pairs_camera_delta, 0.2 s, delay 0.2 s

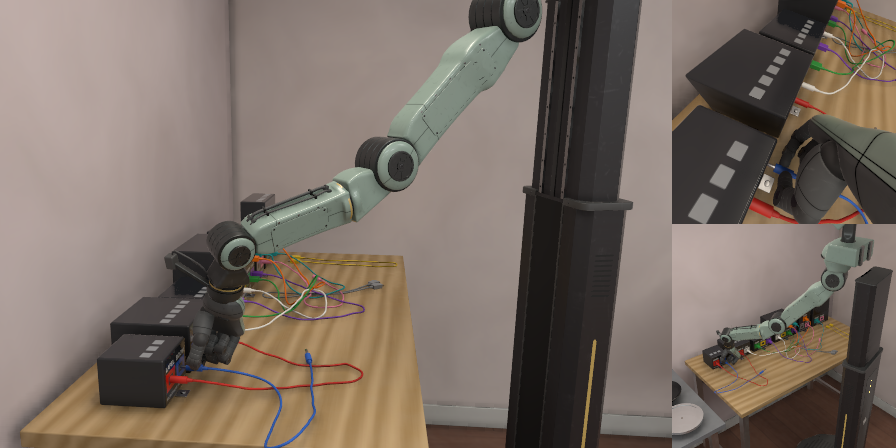R -262 276 1068, -32 92 -22, 10 26 96, 0, tips 20 42 128, 27 66 131, 8 54 76, -13 52 68. Base. Camera 525, 1 -98 -20

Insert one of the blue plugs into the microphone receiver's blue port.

position x=-16 y=-1 z=+0 rotation rx=-0.1 ry=-0.2 rz=+0.2 thumb thumb_x=+6 thumb_y=+21 thumb_z=-12 index index_x=+2 index_y=-20 index_z=-14 middle middle_x=+0 middle_y=+0 middle_z=+0 ring ring_x=+0 ring_y=+0 ring_z=+0 | base forward=+0 left=+0 turn_left=+0.0
